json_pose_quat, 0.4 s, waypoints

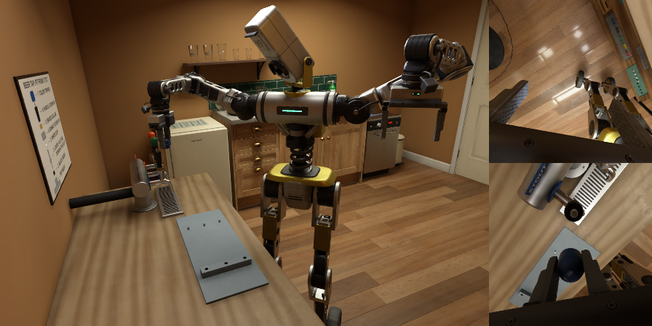R 284 -461 322, 1 1 -100, -99 -10 -1, 31. L 330 374 423, 0 0 -100, 0 -100 0, 110. Base. Camera 1198 307 641, -85 -40 -34, -41 91 -5
{"right": {"position": [0.284, -0.461, 0.322], "rotation": [0.006, -0.743, 0.669, -0.001], "gripper": 0.031}, "left": {"position": [0.330, 0.374, 0.423], "rotation": [0.000, 1.000, 0.000, 0.000], "gripper": 0.110}, "base": [0.000, 0.000, 0.000]}

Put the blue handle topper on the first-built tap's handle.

{"right": {"position": [0.272, -0.516, 0.332], "rotation": [0.000, -0.862, 0.506, 0.001], "gripper": 0.000}, "left": {"position": [0.331, 0.374, 0.423]}}
